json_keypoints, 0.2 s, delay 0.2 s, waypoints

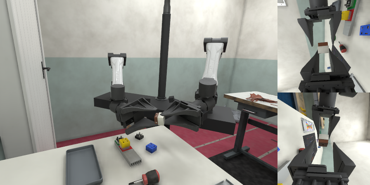R 484 130 157, 40 91 -3, 21 -7 98, 62. L 483 163 158, 83 -50 -23, -23 7 -97, 31. Camera 967 287 379, -88 -40 -26, -42 91 2
{"right": {"points": [435.4, 20.5, 160.5, 475.3, 133.0, 117.5, 492.4, 127.6, 197.3]}, "left": {"points": [383.0, 223.5, 185.8, 477.1, 164.9, 133.1, 488.7, 161.2, 183.0]}}

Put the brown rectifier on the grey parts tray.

{"right": {"points": [432.1, -14.0, 161.7, 472.1, 98.1, 118.1, 489.7, 93.0, 197.8]}, "left": {"points": [384.0, 226.6, 186.5, 478.8, 168.6, 136.8, 488.4, 164.6, 177.3]}}
